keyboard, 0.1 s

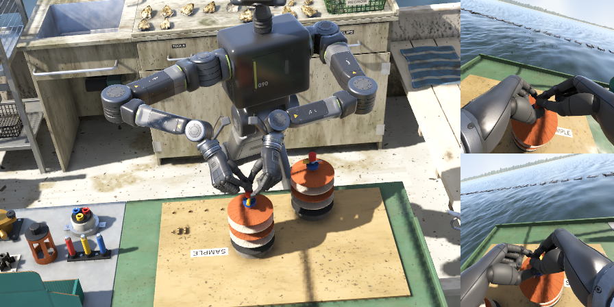R -51 1281 1390, 72 69 -12, -15 -2 -99, 0, tips 17 37 125, 19 49 125, 6 44 67, -10 41 60, -22 41 54. L -43 1297 1396, -66 68 -33, -44 1 90, 8, tips 15 -32 125, 15 -66 126, 6 -45 63, -10 -43 56, -22 -42 51. Base. Camera 1538, -5 64 77, 100 8 0

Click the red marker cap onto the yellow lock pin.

R> thumb 0 1 0 middle 0 0 -1 L> x8
